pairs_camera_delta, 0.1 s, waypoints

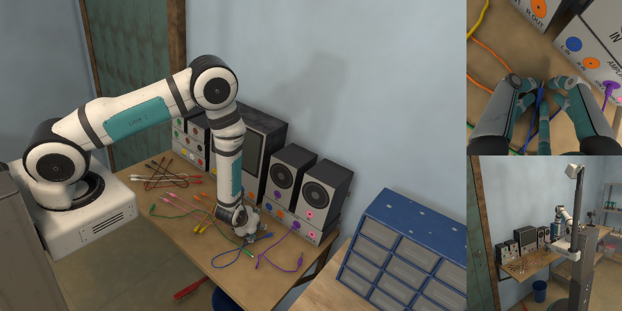R 71 260 1119, 33 37 87, 61 62 -50, 35, tips 0 -26 147, 24 -8 147, 15 20 147, -15 21 146, -24 -8 146. Base. Camera 853, 7 -83 -55

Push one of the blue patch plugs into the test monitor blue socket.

position x=+0 y=-3 z=-2 rotation rx=+0.0 ry=-0.6 rz=-0.1 grip=+3 thumb thumb_x=+0 thumb_y=+0 thumb_z=+0 index index_x=+1 index_y=-1 index_z=+1 middle middle_x=+0 middle_y=+1 middle_z=+1 ring ring_x=-3 ring_y=+2 ring_z=+1 little little_x=-4 little_y=+0 little_z=+1 | base forward=+0 left=+0 turn_left=+0.0
